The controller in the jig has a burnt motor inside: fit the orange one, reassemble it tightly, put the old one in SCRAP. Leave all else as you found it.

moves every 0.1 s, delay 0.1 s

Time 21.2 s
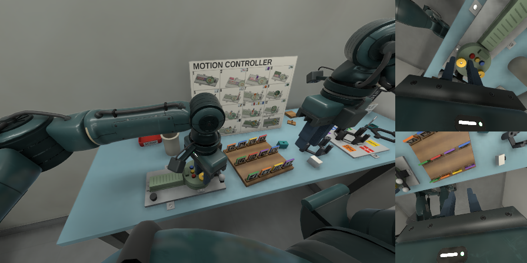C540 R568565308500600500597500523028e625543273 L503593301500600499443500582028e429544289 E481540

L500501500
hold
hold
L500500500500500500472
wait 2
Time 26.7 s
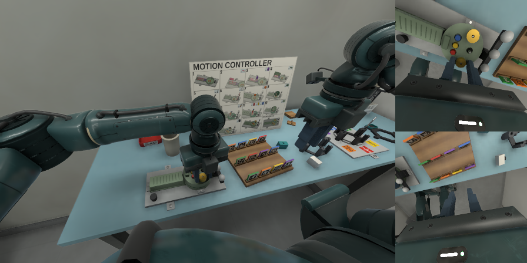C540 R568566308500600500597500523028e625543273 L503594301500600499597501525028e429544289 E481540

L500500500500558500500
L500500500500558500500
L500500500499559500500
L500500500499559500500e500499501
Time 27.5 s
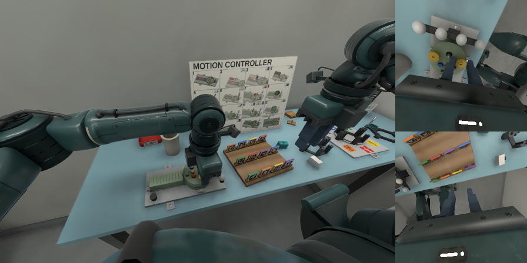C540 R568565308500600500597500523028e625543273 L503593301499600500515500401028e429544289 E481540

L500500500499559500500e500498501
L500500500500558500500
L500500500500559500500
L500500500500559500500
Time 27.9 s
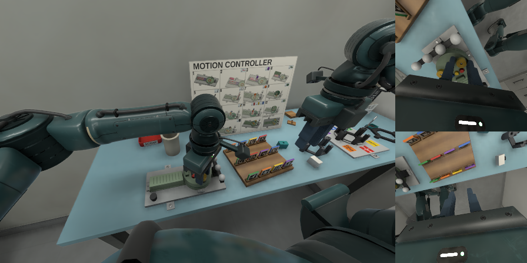C540 R568565308500600500597500523028e625543273 L503593301499600499437499423028e429543289 E481540

L500500500499558500500
L500500500499558500500
L500500500500559500500e499498500
L500500500500559499500
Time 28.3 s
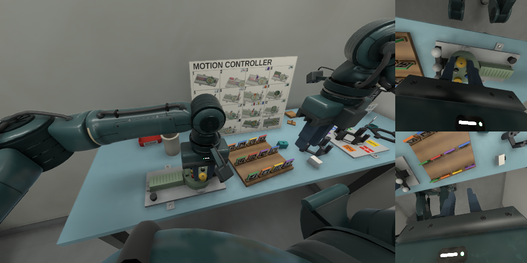C540 R568565308500600500597500523028e625543273 L503593301499600499400499496028e429544289 E481540

L500500500499559500500
L500500500499554500500
L500500500500535500500
L500500500500514500500
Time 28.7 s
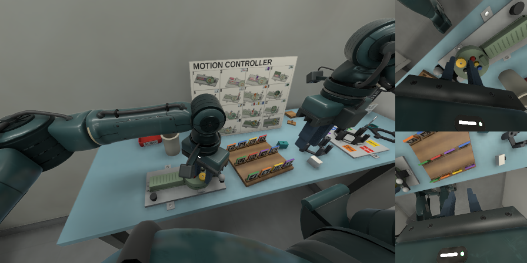C540 R568565308500600500597500523028e625543273 L503593301499600499429500570028e429544289 E481540

hold
hold
L500500500500497500472
L500500500500491499500
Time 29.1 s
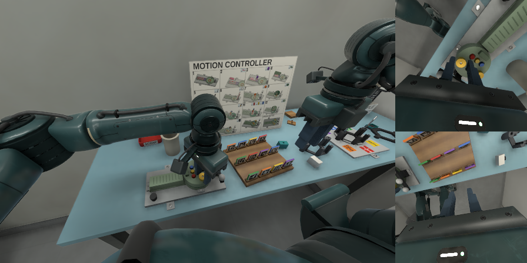C540 R568565308500600500597500523028e625543273 L503593301499600499438500578028e429544289 E481540

L500500500500472500500e499497500
L500500500501453500500
L500500500501443500500
L500499500501442500500
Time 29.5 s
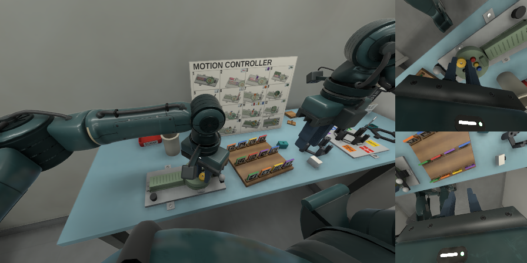C540 R568565308500600500597500523028e625543273 L503593301500600499414500551020e429544289 E481540

L500499500500441500500
L500499500500442500500e500497501
L500499500500442500500
L500499500500442500500
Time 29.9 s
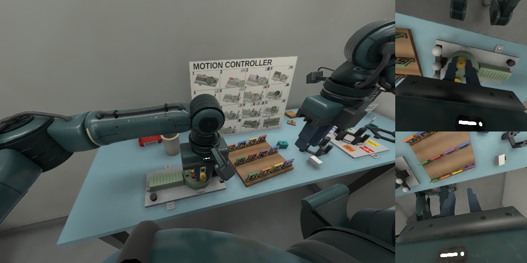C540 R568565308500600500597500523028e625543273 L503593301500600499405500470020e429544289 E481540

L500499500501441501500
L500499500501441501500
L501499500500441500500e501498501
L501499500500441500500
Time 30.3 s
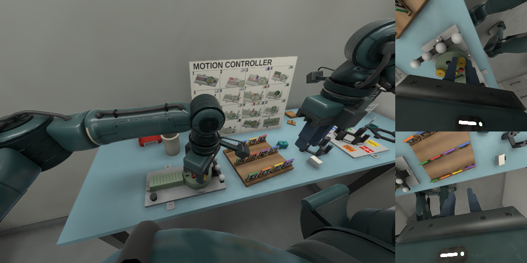C540 R568565308500600500597500523028e625543273 L503593301499600499458499409020e429544289 E481540

L501499500501442500500
L501499500501442500500
L501499500501441500500e501496500
L501499500501441500500
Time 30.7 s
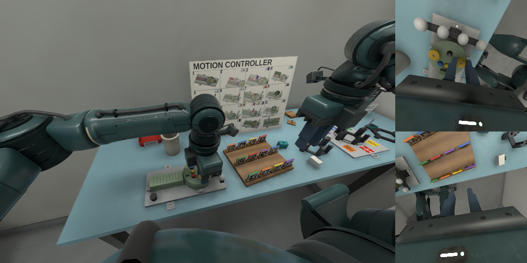C540 R568565308500600500597500523028e625543273 L503593301500600499540499408020e429544289 E481540

L500498500501442500500
L500498500501442501500
L500498500501441501500
L500498500501441501500e501496500
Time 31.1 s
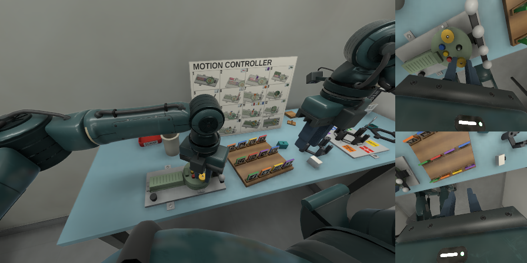C540 R568566308500600500597500523028e625543273 L503593301500600499595500468020e429543289 E481540

L500498500501441500500
L500498500501442500500
L500498500501442501500
L500498500501442501500e501495500
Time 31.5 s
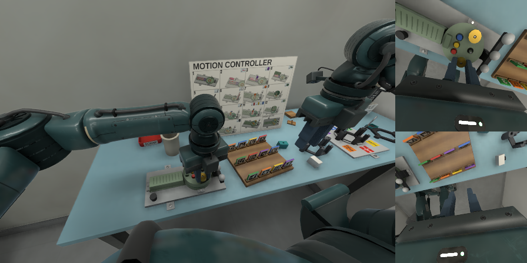C540 R568565308500600500597500523028e625543273 L503593301500600499587500549020e429543289 E481540

L500498500500441500500
L499498500500445500500
L499498500500464500500
hold
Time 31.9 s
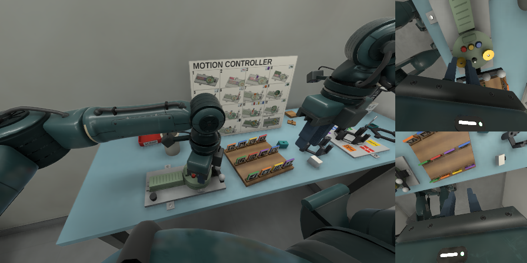C540 R568565308500600500597500523028e625543273 L503593301500600499524501597020e429542289 E481540

hold
L499498500500500500500
hold
L499498500500501500510
L499498500500503500508
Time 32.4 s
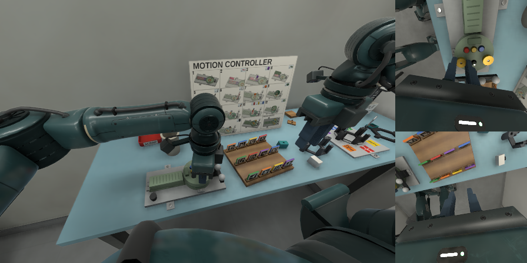C540 R568565308500600500597500523028e625543273 L503593301500600499511501599020e429542289 E481540

L500498500500509500500
L500500500500528500500
L500501500500547500500
L500501499500557500500e500499500
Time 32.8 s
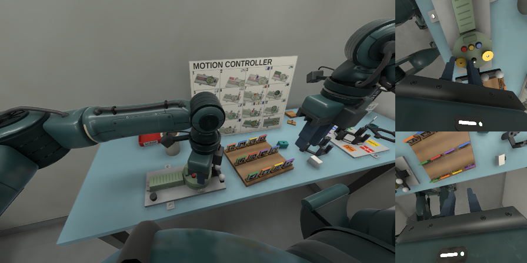C540 R568565308500600500597500523028e625543273 L503592301500600499537501593028e429542289 E481540

L500500499500558500500
L500500500500558500500
L500500501499559500500
L500500500499559500500
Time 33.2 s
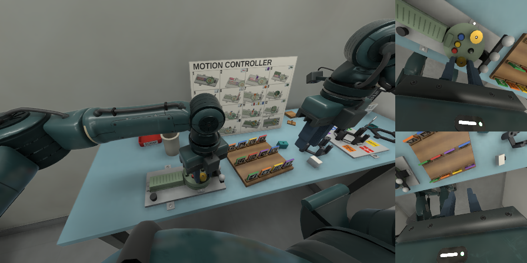C540 R568565308500600500597500523028e625543273 L503593301500600500594500535028e429542289 E481540

L500500500500559500500
L500500500500558500500e501498500
L500500500500558500500
L500500500500558500500
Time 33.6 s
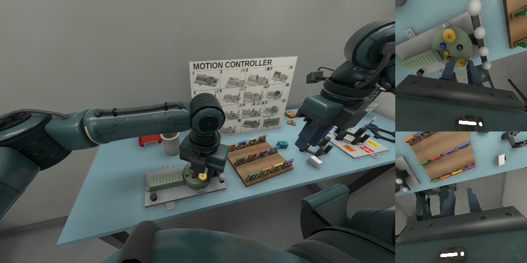C540 R568565308500600500597500523028e625543273 L503593301500600499588500453028e429543289 E481540

L500500500500558500500
L500500500499558500500
L500500500499558500500
L500500500500559500500e500498501
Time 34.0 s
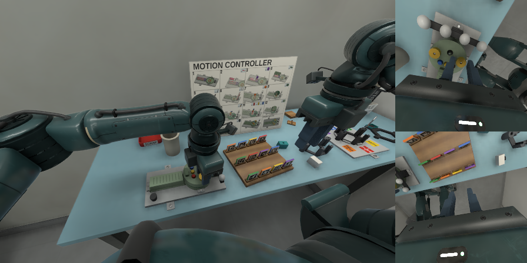C540 R568565308500600500597500523028e625543273 L503593301500600499525499403028e429544289 E481540

L500500500500559500500
L500500500500559500500
L500500500500558500500
L500500500500559500500
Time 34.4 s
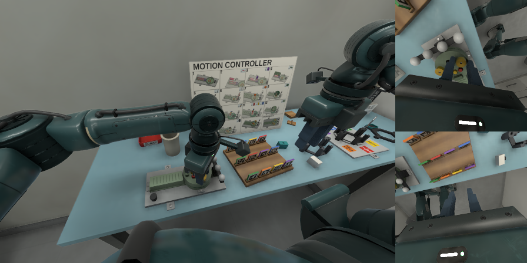C540 R568566308500600500597500523028e625543273 L503593301500600499445499417028e429544289 E481540

L500500500500559500500
L500500500500559500500e500498501
L500500500499558500500
L500500500499558500500
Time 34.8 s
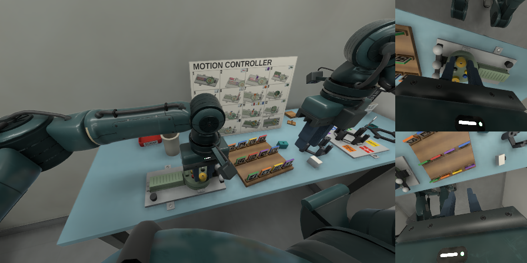C540 R568565308500600500597500523028e625543273 L503593301499600500401499485028e429544289 E481540

L500500500500559500500
L500500500500559500500
L500500500500555500500
L500500500499535500500
